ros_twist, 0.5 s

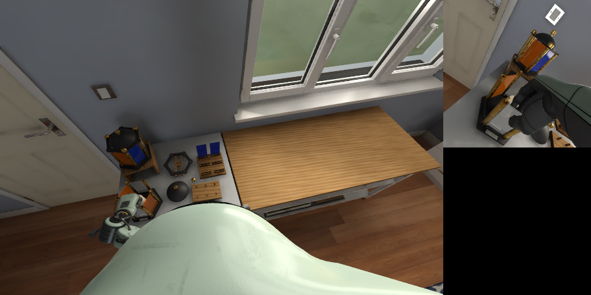R 431 363 890, 7 1 -100, 100 2 7, 14, tips 19 39 149, 31 72 150, 8 73 150, -13 49 79. Base. Camera 101 -13 1787, 56 -10 -82, -18 -98 0

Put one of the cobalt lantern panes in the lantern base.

twist: {linear: {x: 0.000, y: 0.000, z: 0.057}, angular: {x: 0.00, y: 0.00, z: 0.00}}
gripper: {position: 0.022}
thumb: {thumb_x: 0.000, thumb_y: -0.007, thumb_z: 0.000}
index: {index_x: 0.000, index_y: 0.010, index_z: 0.000}
middle: {middle_x: 0.000, middle_y: 0.008, middle_z: 0.000}
ring: {ring_x: 0.000, ring_y: 0.000, ring_z: 0.002}
cmd_vel: {linear: {x: 0.000, y: 0.000}, angular: {z: 0.000}}
